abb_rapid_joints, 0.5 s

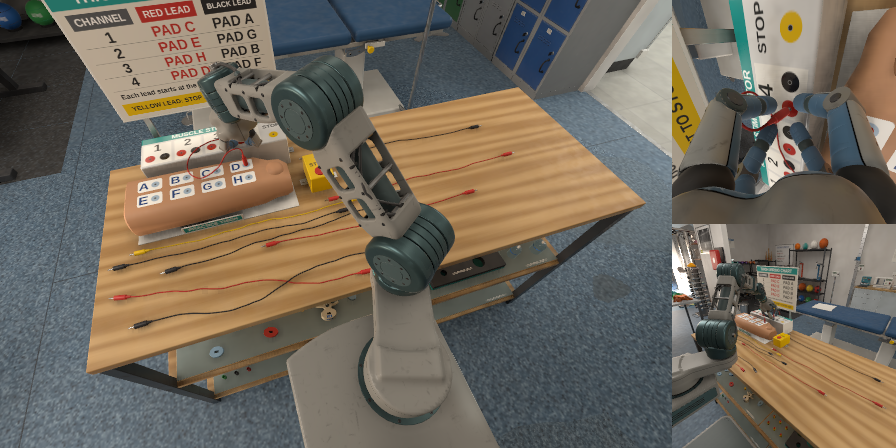R joints 19 -54 36 81 20 32 -115, 746 182 950, 54 2 -84, -59 72 -37, 30, tips 0 -25 157, 29 0 158, 0 24 157, -25 0 157. Torso joints 566. Base. Head -18 56. Camera 8 141 1526, 53 -17 -83, -31 -95 0
MoveAbsJ [19.5,-53.7,36.4,81.1,20.2,32.1,-115.2], vmax, fine, tool0;
g_MoveTo 29.8;
Set_thumb [0.0,-24.6,157.4];
Set_index [28.5,0.0,158.4];
Set_middle [0.0,24.2,157.4];
Set_ring [-24.9,0.0,157.3];
Set_torso [565.9];
Set_base [0.0,0.0,0.0];
Set_head [-18.1,55.8];

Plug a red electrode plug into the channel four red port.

MoveAbsJ [18.0,-52.3,37.1,79.3,21.4,34.4,-116.8], vmax, fine, tool0;
g_MoveTo 26.5;
Set_thumb [0.0,-20.5,157.4];
Set_index [21.3,0.0,157.5];
Set_middle [0.0,20.3,157.5];
Set_ring [-21.0,0.0,157.4];
Set_head [-18.0,55.8];
